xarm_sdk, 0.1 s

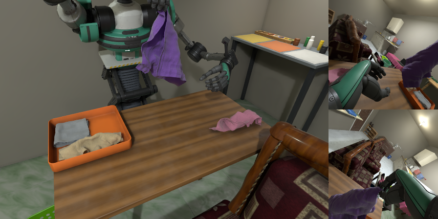R 557 -41 462, 21 -14 -97, 98 -1 22, 0, tips 15 42 123, 20 55 125, 4 55 125, -13 50 121, -27 52 110. L 551 163 175, -11 -95 -31, -99 15 -9, 35, tips 15 -22 124, 21 -72 126, 4 -72 125, -13 -72 122, -28 -75 109. Base. Camera 1140 -333 541, -73 38 -56, 46 89 1
right.set_servo_cartesian([557.0, -41.3, 461.6, 167.4, 7.9, 87.9])
right.set_gripper_position(0)
right.move_thumb(15.5, 41.9, 122.7)
right.move_index(20.3, 55.1, 125.4)
right.move_middle(4.0, 54.7, 124.7)
right.move_ring(-12.8, 50.1, 121.2)
right.move_little(-27.3, 51.6, 109.5)
left.set_servo_cartesian([551.1, 163.3, 175.4, -164.2, -71.4, -113.5])
left.set_gripper_position(313)
left.move_thumb(14.6, -21.6, 124.1)
left.move_index(21.1, -72.1, 125.6)
left.move_middle(3.6, -71.8, 125.4)
left.move_ring(-12.7, -72.3, 121.9)
left.move_little(-27.6, -74.6, 109.3)
base.move(0.0, 0.0, 0.0)

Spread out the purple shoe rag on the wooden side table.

right.set_servo_cartesian([556.9, -41.2, 461.7, 167.4, 7.9, 87.9])
right.set_gripper_position(3)
right.move_thumb(16.7, 50.0, 119.7)
right.move_index(20.0, 47.1, 122.5)
right.move_middle(4.1, 53.6, 124.2)
right.move_ring(-12.8, 50.7, 121.2)
right.move_little(-27.2, 51.6, 109.5)
left.set_gripper_position(311)
left.move_thumb(14.7, -21.4, 124.1)
left.move_middle(3.7, -71.9, 125.4)
left.move_ring(-12.6, -72.4, 121.8)
left.move_little(-27.6, -74.8, 109.3)
